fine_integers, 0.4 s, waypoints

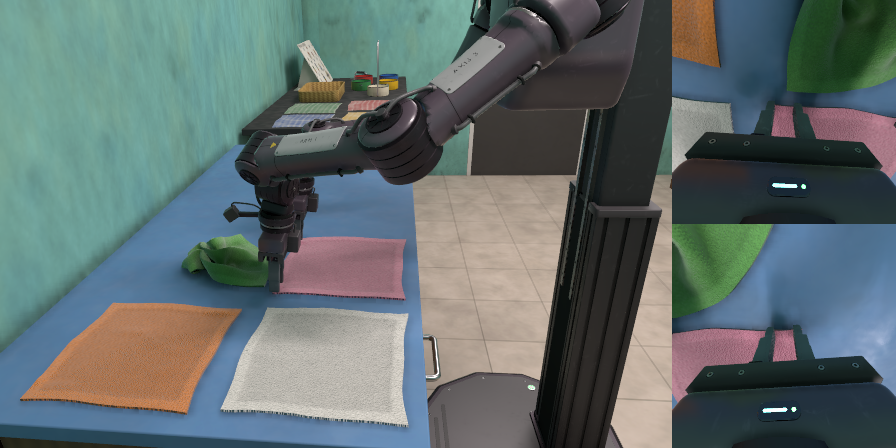R 542 -79 776, 11 0 -99, 1 -100 0, 26. L 547 121 776, 10 0 -99, 1 -100 0, 26. Base. Camera 306 969 1285, 12 -91 -41, -99 -11 -4
54198,-7897,77638,-31352,-220,-1668,2578,54686,12068,77616,31339,155,1568,2579,0,0,0

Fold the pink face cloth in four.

54124,-7356,77263,-31383,-219,-1715,1351,54675,11577,77216,31418,161,1692,1333,-3,4,1
